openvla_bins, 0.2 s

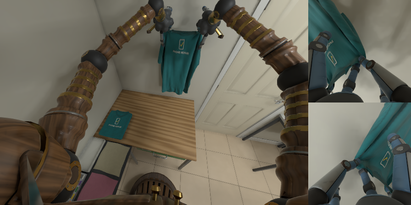R 337 -518 738, 6 -31 95, -100 -2 6, 0, tips 0 -10 182, 115 0 177, -1 8 183, -129 0 171. L 95 -559 775, 31 -26 91, -93 -29 23, 0, tips 0 9 183, 115 0 177, -1 -10 184, -115 0 177. Base. Head 11 49. Camera 1866, 0 -65 -76

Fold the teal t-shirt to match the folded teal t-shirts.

130 123 132 131 129 128 0 128 128 128 128 128 128 128 128 128 128 128 128 130 123 132 131 127 127 0 128 128 128 128 128 128 128 128 128 128 128 128 128 128 128 128 128
